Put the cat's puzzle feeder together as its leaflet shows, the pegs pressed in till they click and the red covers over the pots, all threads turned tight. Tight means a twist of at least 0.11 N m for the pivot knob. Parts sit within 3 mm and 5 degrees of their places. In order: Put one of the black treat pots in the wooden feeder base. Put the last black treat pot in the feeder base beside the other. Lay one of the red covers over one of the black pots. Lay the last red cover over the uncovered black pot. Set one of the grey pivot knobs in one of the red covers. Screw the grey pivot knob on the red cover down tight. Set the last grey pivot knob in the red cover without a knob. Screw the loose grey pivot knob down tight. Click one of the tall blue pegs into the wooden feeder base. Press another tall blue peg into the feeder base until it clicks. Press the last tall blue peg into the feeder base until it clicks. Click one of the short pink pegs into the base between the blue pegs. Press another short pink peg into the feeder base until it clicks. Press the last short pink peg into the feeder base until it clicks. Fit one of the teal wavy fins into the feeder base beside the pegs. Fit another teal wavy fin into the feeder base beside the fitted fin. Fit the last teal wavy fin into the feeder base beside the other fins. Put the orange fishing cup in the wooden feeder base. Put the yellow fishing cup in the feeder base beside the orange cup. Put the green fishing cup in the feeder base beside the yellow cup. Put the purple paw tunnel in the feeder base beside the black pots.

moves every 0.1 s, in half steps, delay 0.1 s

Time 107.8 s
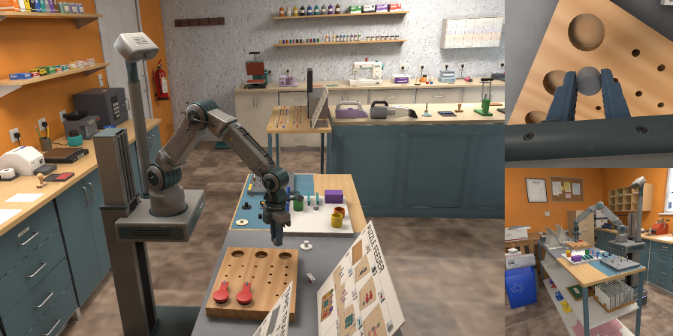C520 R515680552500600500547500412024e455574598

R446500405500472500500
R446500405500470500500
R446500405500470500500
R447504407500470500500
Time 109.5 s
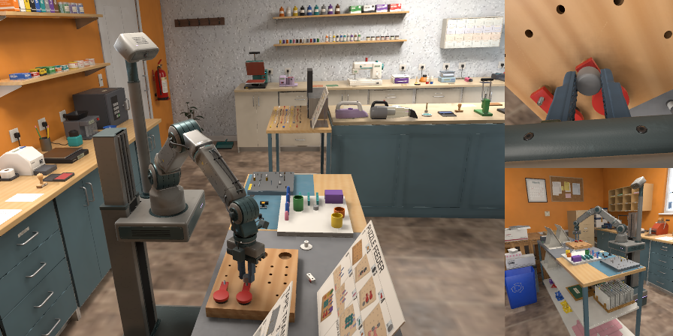C520 R490687512500600500581500441024e443587574

R498512501
R500512500
R500510500
hold
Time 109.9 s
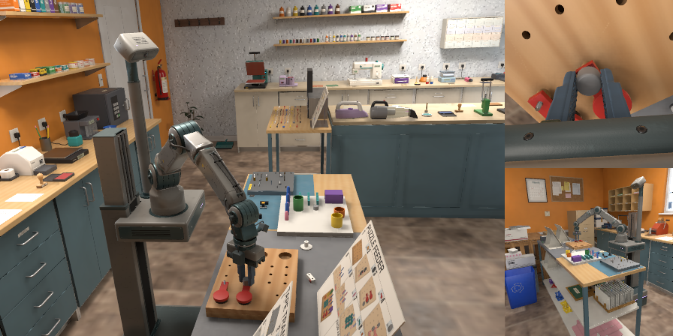C520 R490689512500600500581500441024e443587573

hold
R501504502502516499500
R501502502500536500500
R501502502500568500500
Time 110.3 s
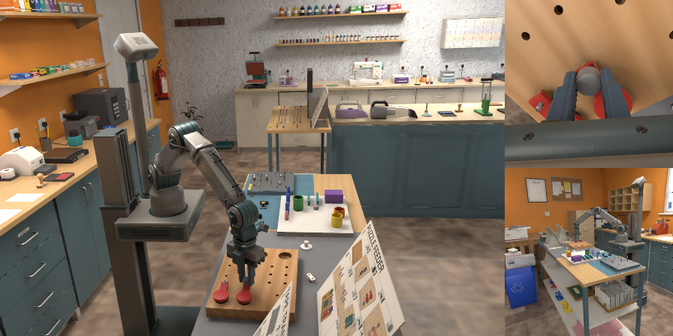C520 R490689512500600500575500434024e444587574

R501502502500596500500
R501502502500608500500
R501502502500612500500
R501502502500612500500
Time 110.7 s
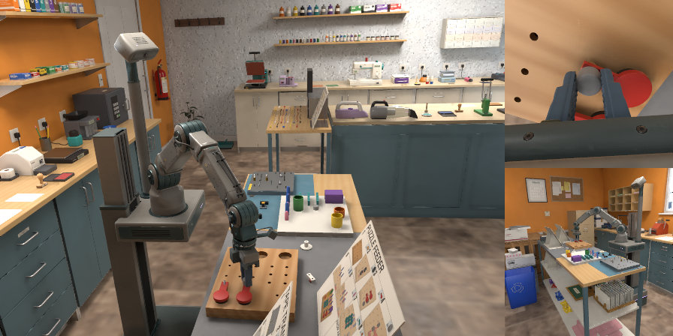C520 R490689512500600500515500401024e449587577

R501504502500612500500
R501504502500612500500
R501504502500612500500
R501504502498612501500
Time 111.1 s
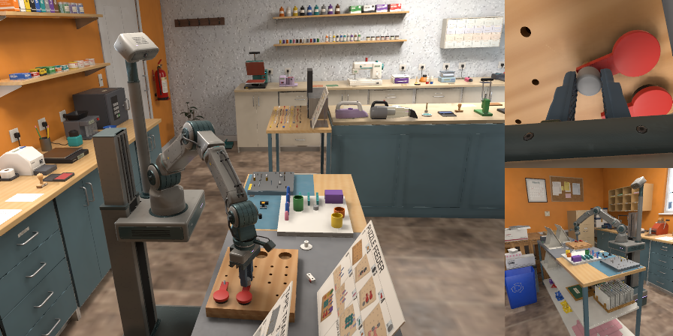C520 R490689512500600500436501423024e455588581

R500504503498612501500
R500504503500612500500
R500504503500612500500
R500504503501612502500
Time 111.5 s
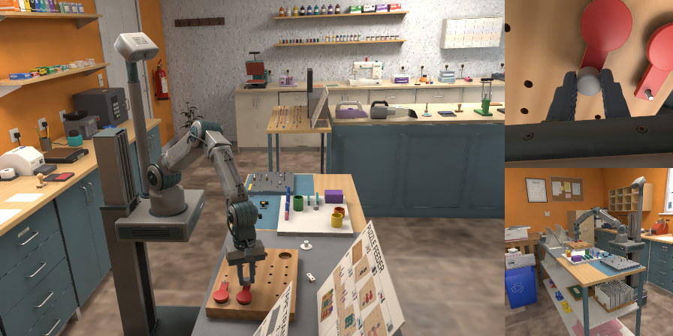C520 R490689511501600500401501485024e459589584

R500504503501612502500
R500504503500612500500
R500504503500612500500
R500504503501612502500
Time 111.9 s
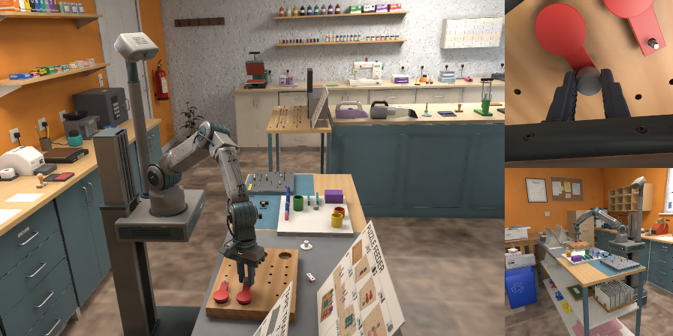C520 R490689511501600500430501571024e466593588

R500504503501598502511
R500504503500520500500
R501502502500436500500
R500498500500398500500e483490488
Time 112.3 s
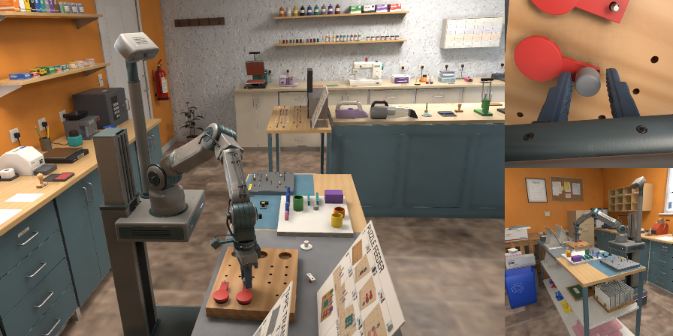C520 R490690512500600500460500592035e468593589

R500498500500392500500
R500500500500392500500
R499498498502390499500
R500498500502390499500
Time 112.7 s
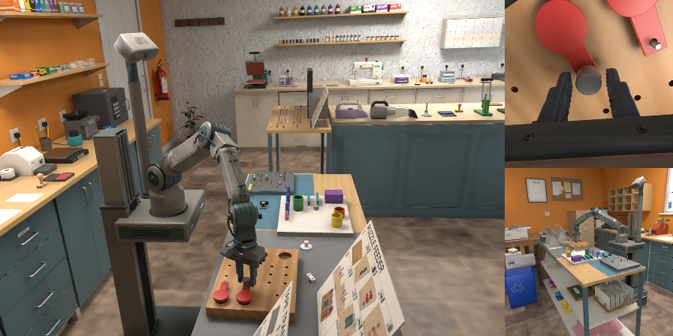C520 R490689512500600500410500543035e464591587

R500498500500392500500
R500498500500392500500
R500498500500392500500
R500500500500392500500
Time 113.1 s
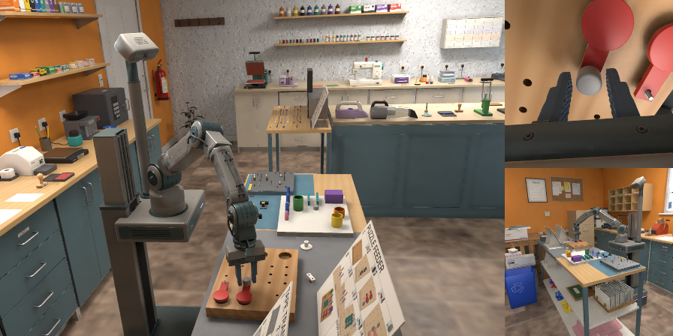C520 R490689512500600500407500463035e458589583

R500500500500390500500
R500500500500390500500
R500498500500392500500
R501498502500392500500
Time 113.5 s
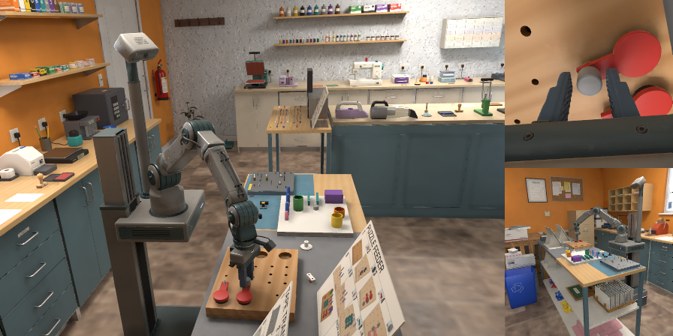C520 R490689512500600500474500403035e450587578

R500500500500392500500
R500500500501390502500
R500500500501390502500
R502500499502392499500
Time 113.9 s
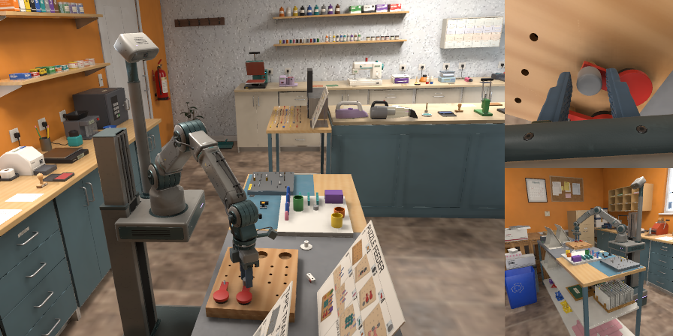C520 R490689512500600500553500415035e445587574

R500498500502408499483
R500498500500484500500
R500500500500566500500
R500500500500604500500
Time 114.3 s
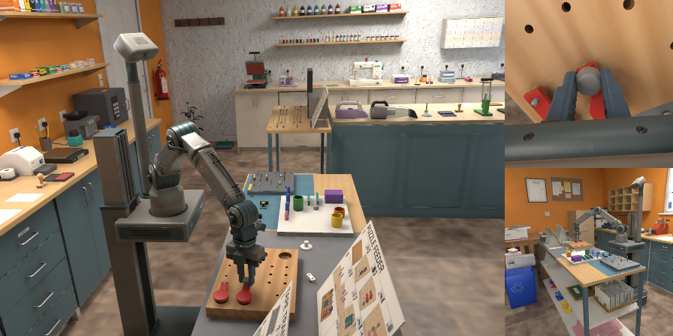C520 R490689512500600500583500445024e442588573

R500500500500612500500
R500500500498612501490
R500500500498610501500
R501500502500610500500
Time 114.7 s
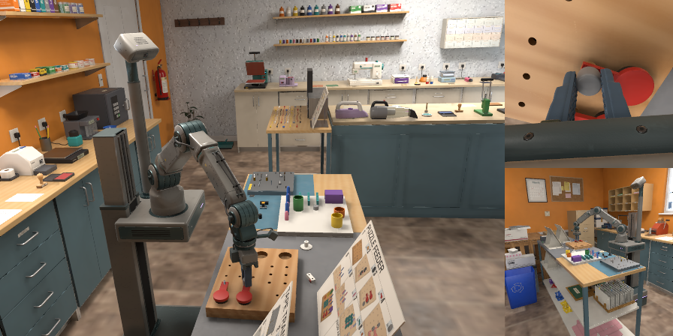C520 R490689512500600500507500400024e449587577

R501500502500610500500
R500500503498612501500
R500500503498612501500e534506524
R500500503500610500500
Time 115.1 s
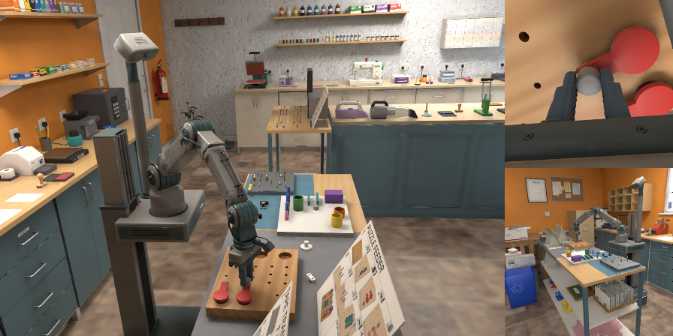C520 R490689512500600500431500428024e455588581

R500500503500610500500
R500500503500610503500
R500500503501610502500
R500500503500612500500
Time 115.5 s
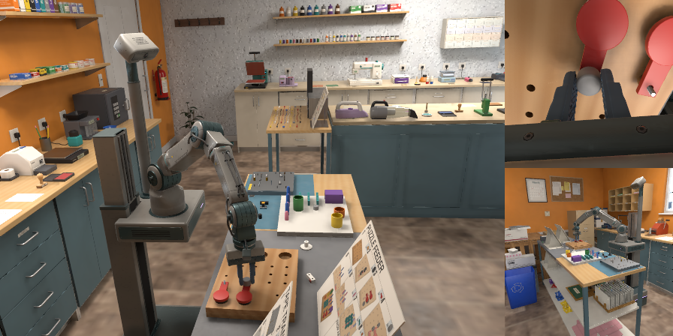C520 R490689511500600500400500503024e461590585

R500500503498612501500
R500500503501610502500
R500500503501610502500
R500502503500610500500
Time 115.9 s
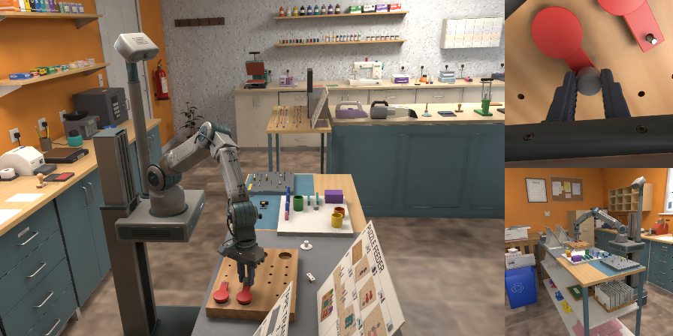C520 R490689511500600500428500569024e466592588

R500502503500604500500
R500500503501564502500
R500500503501522502500
R501500502500504500500
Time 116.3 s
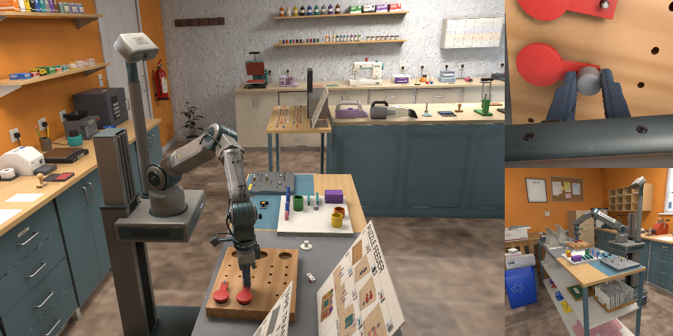C520 R490689511500600500490500599024e470595590

hold
R501500502500492500511
R501500502500452500500
R498500501500410500500
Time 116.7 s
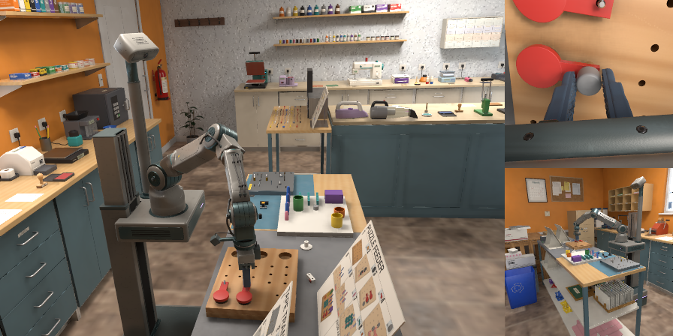C520 R491689512500600500489500599035e470595590

R497500500500392500500
R500500500502388499500
R500500500502388499500e480490485
R499500498500390500500
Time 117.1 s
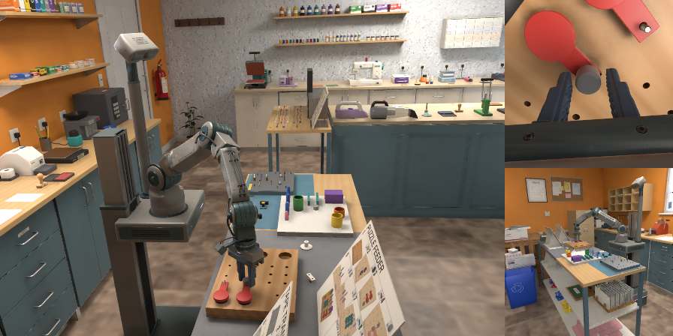C520 R491689512501600500418500557035e464591587

R500500500500390500500
R500498500500390500500
R500498500500390500500
R501500502500388500500
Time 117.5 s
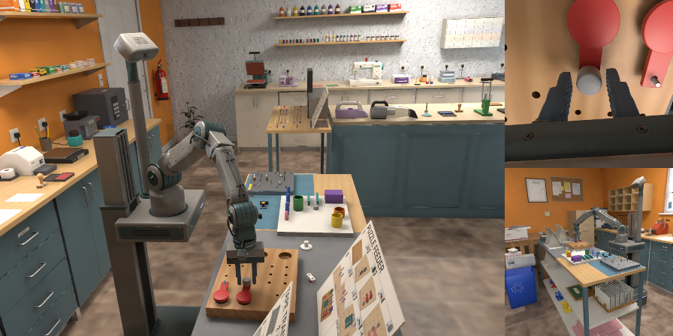C520 R490689512500600500403500477035e459589583

R500500500500388500500
R500500500500390500500
R500498500500390500500
R500498500501390502500
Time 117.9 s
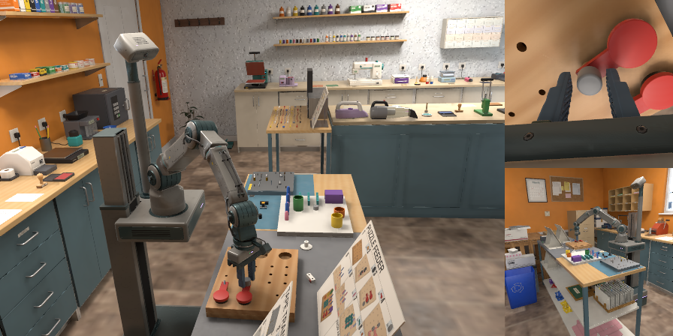C520 R490689512500600500443500418035e454588581

R500500500501390502500
R500500500500390500500
R500498500502390499500
R500498500502388499500
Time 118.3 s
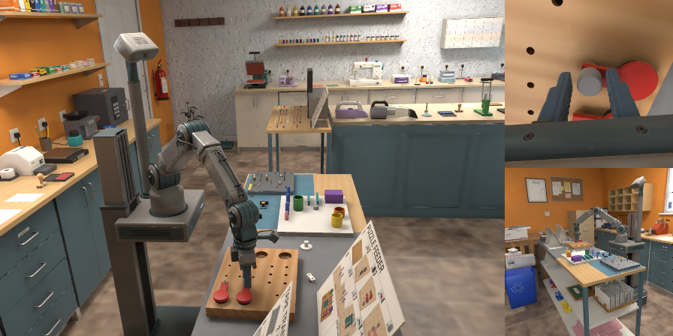C520 R490689512500600500533500406035e447587576

R500502500500388500500
R500500500500406500483
R500500500500484500500
R500500500500566500500
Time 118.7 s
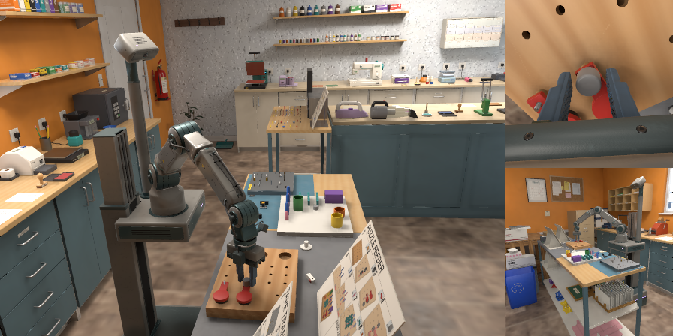C520 R490689512500600500586500448026e442587573

R500500500500604500500
R500500500500612500500
R500500500500612500500
R500500500498610501490
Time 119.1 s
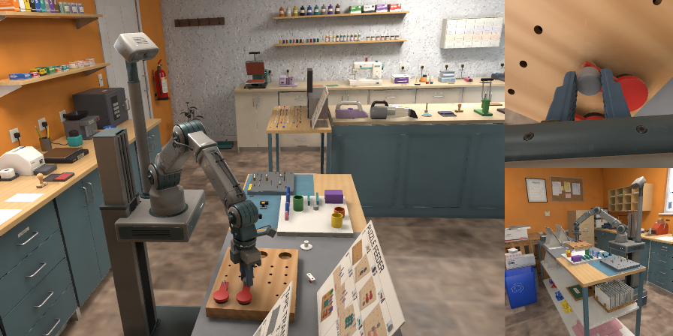C520 R490689512500600500538500407024e447587576

R498500501498610501500
R498500501500612500500
R500500503500612500500
R500502503498610501500
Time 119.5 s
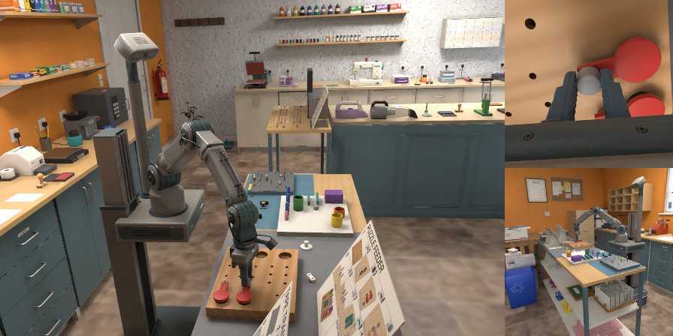C520 R490689511501600500447501415024e454588580

R500502503500610500500
R500502503501610502500
R500502503501610502500
R500502503500612500500
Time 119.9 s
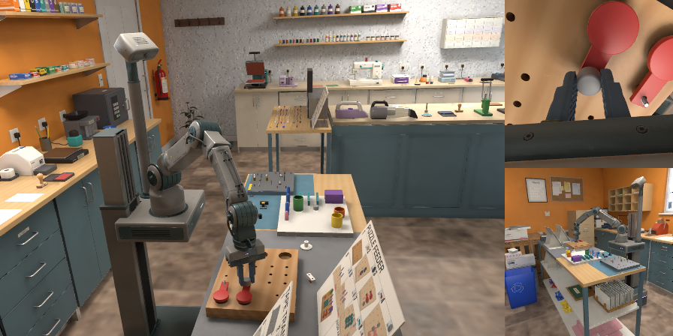C520 R490689511500600500404500472024e458589583

R500502503498612501500
R500502503500610503500
R500502503501610502500
R500502503500610500500
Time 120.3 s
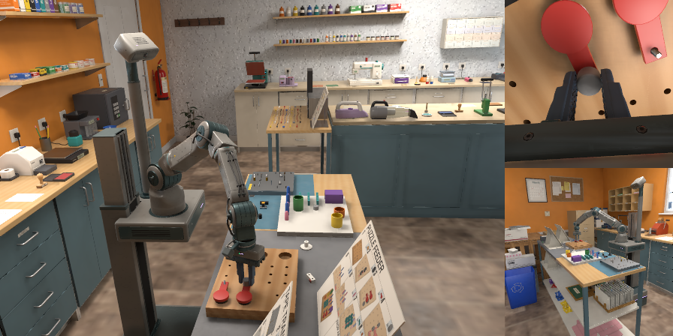C520 R490689511500600500415500553024e464591587

R500502503500610500500
R500502503501596502511
R501502502501518502500e509508505
R500500500500434500500
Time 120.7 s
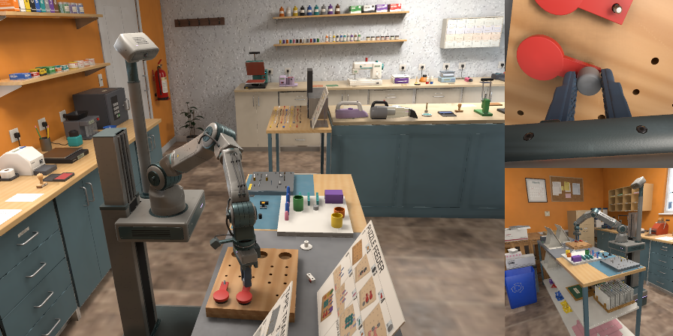C520 R490689512500600500478500598034e469595590

R499498498500396500500
R500498500500390500500
R500500500500388500500
R500500500502388499500
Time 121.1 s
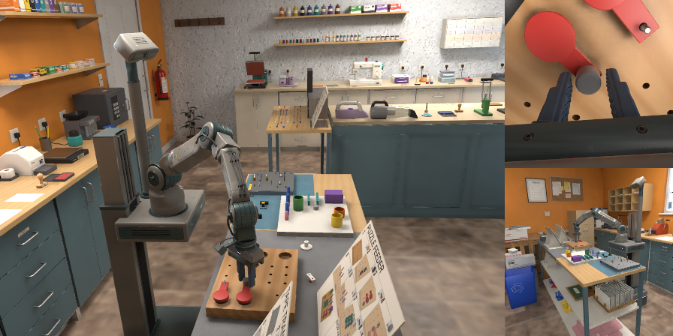C520 R491689512500600500418500557035e464591587

R500498500502390499500
R500500500500390500500
R500500500500390500500
R500498500502390499500
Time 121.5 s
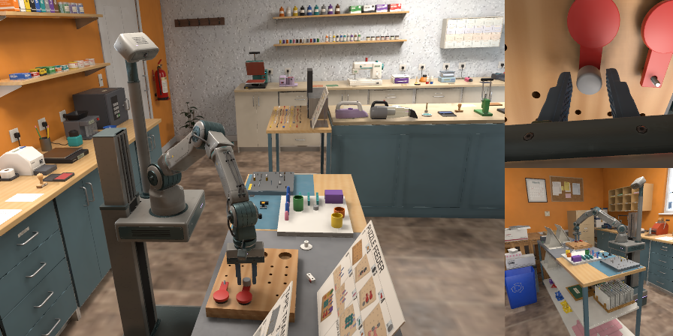C520 R490689512500600500403500477035e458589583

R500498500502388499500
R500500500500388500500
R500500500500390500500
R500500500500390500500
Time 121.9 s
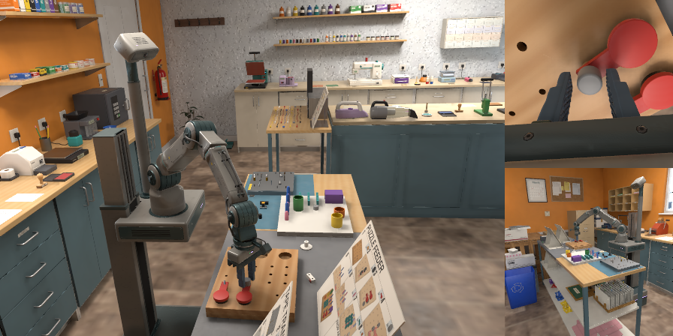C520 R490689512500600500452500412035e452588579

R500498500500390500500e479498486
R501498502500390500500
R500500500500390500500
R499500498502390499500
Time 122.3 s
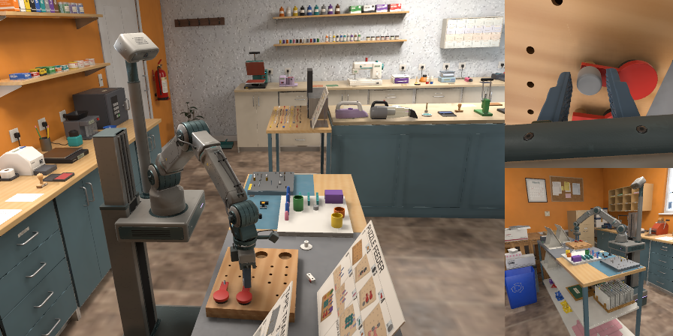C520 R491689512500600500533500406035e447587576

R500500500502388499500
R501500502500396500500
R500500500500436500500
R500500500500478500500
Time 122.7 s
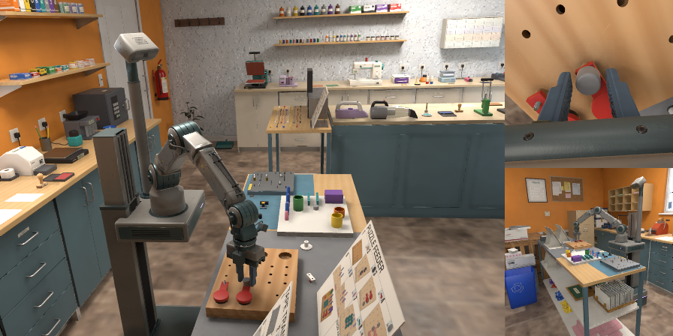C520 R490689512500600500590500456035e441588572

hold
hold
R500500500500548500483
R500500500500594500500
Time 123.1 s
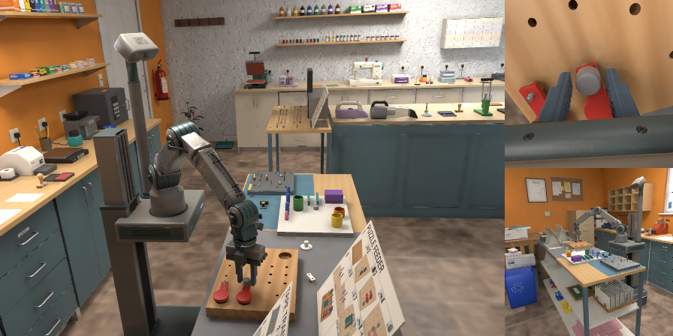C520 R490689512500600500591500459035e441588572

R501500502500610500500
R501500502500610500500
R501500502500610500500
R501500502500612500490
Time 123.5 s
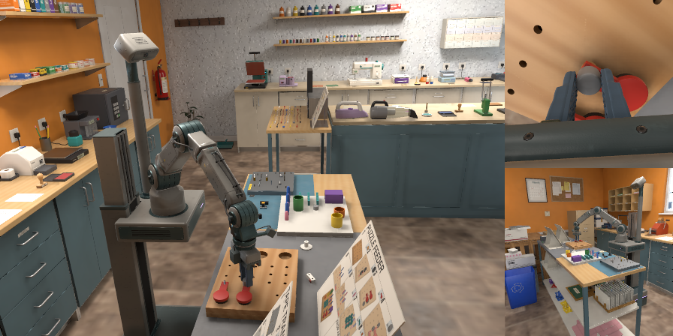C520 R490689512500600500538500408024e447587576

R501500502500612500500
R501500502500610500500
R501500502500610500500
R500500503501612502500
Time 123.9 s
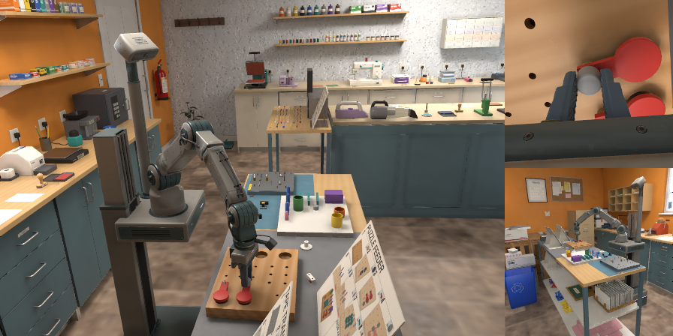C520 R490689512501600500457500410024e452588579

R500500503501612502500
R500500503500610500500
R500500503498610501500
R500500503500610503500
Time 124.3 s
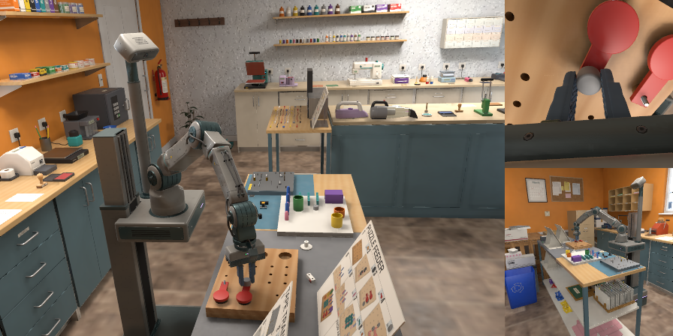C520 R490689511501600500402501482024e460590584

R500500503500610500500
R500500503500612500500
R500500503501612502500
R500502503501610502500
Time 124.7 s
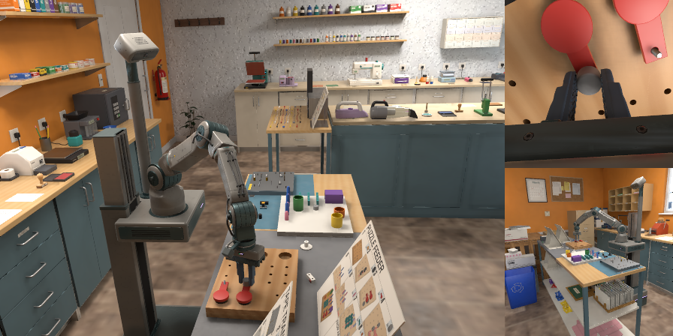C520 R490689511500600500421500562024e465592587

R500502503501610502500e530520519
R500502503501596502511
R500500503501518502500
R498500501500434500500
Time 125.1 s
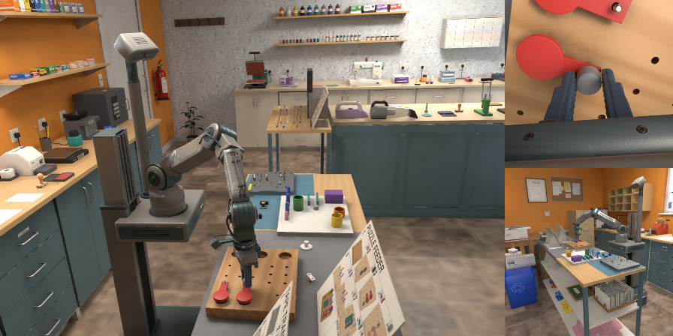C520 R491689512501600500478500598034e470595590

R499500498500396500500
R499500498500390500500
R500498500500388500500
R500498500500388500500
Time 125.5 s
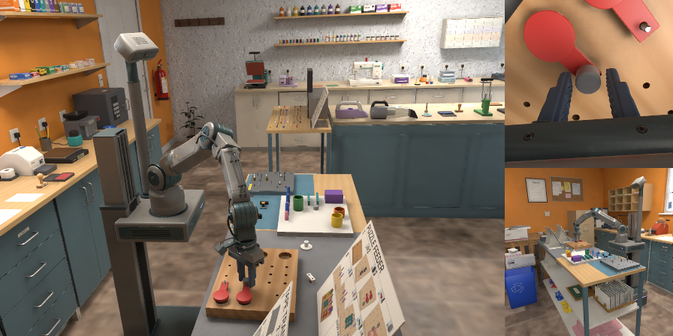C520 R491689512500600500418500557035e464591587

R500500500502390499500
R500500500502390499500
R500500500500388500500
R500498500500388500500
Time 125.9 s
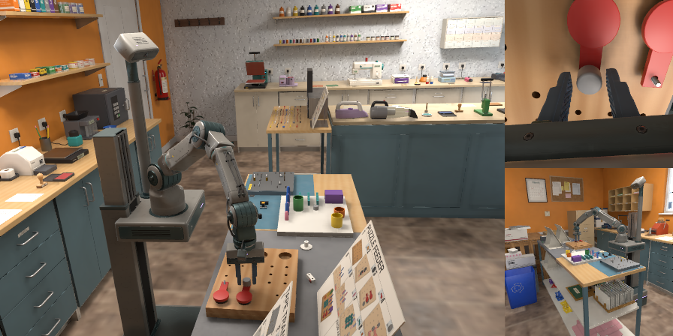C520 R490689512500600500401500487035e460589584

R500500500500390500500
R500500500500390500500
R500498500500390500500
R500498500500390500500
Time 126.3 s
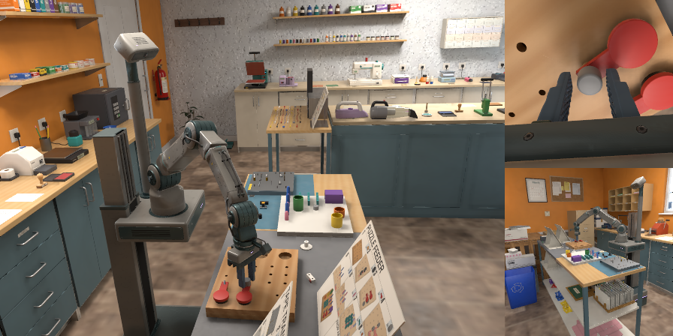C520 R490689512500600500452500412035e452587579

R500500500500390500500
R500500500501390502500e480500485
R500500500501390502500
R500500500502388499500
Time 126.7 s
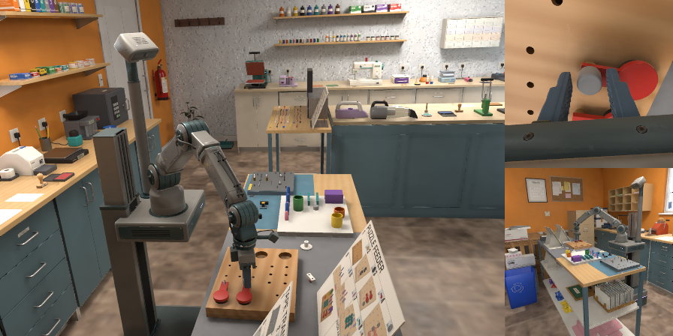C520 R490689512500600500523500403035e448587576

R500500500502388499500
R500498500500406500483
R500500500500482500500
R500500500500566500500
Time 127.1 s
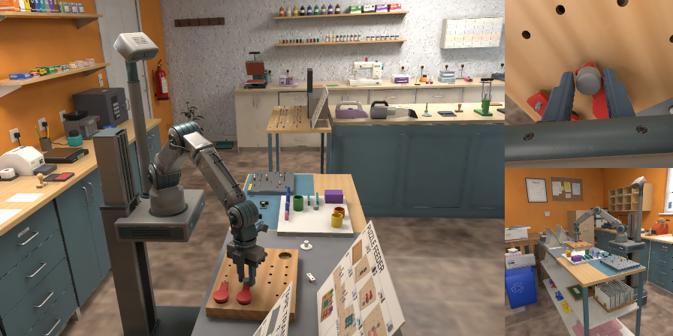C520 R490689512500600500586500449024e443587573

R500500500500604500500
R500500500500612500500
R500500500498612501490
R500500500498610501500
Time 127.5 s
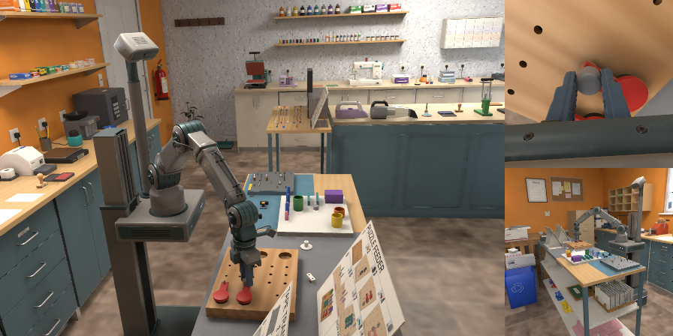C520 R490689512501600501538500407024e447587575

R498500501500610500500
R498500501500612500500
R500500503498612501500
R500500503498610501500
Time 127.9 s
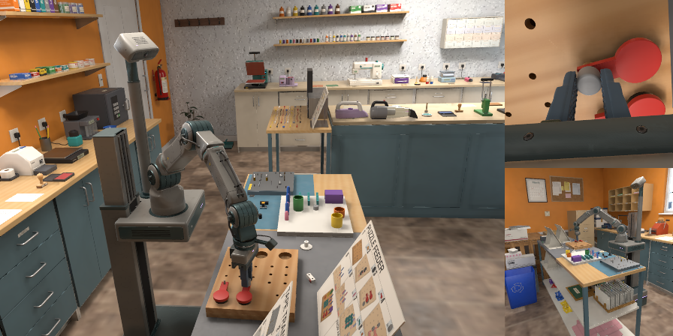C520 R490689511501600500447500415024e454588580

R500500503500610500500
R500500503501610502500
R500500503501610502500
R500500503500612500500
